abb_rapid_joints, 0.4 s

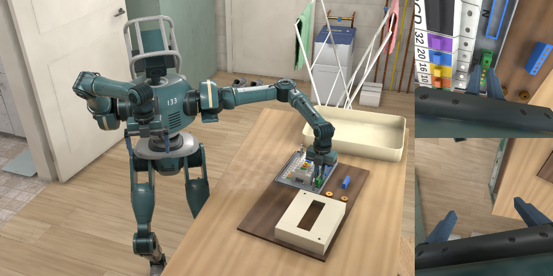R joints 136 1 -118 57 -39 98 -133, 485 -12 347, 0 0 -100, 0 100 0, 110. L joints 65 98 -73 84 94 -83 -48, 318 626 54, 0 0 -100, 57 82 0, 13. Torso joints 350. Base. Camera 1746 150 1173, -85 2 -53, 6 100 -5
T_ROB_R: MoveAbsJ [135.6,1.4,-117.9,56.6,-39.2,97.6,-133.1], vmax, fine, tool0;
T_ROB_R: g_MoveTo 110.0;
T_ROB_L: MoveAbsJ [64.8,97.6,-72.8,84.0,94.1,-82.5,-48.1], vmax, fine, tool0;
T_ROB_L: g_MoveTo 12.6;
Set_torso [350.2];
Set_base [0.0,0.0,0.0];

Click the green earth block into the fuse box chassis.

T_ROB_R: MoveAbsJ [135.5,1.3,-117.9,56.5,-39.2,97.6,-133.1], vmax, fine, tool0;
T_ROB_L: MoveAbsJ [64.0,97.4,-73.7,83.8,94.4,-80.9,-48.3], vmax, fine, tool0;
T_ROB_L: g_MoveTo 0.0;
Set_base [0.0,-0.1,0.0];
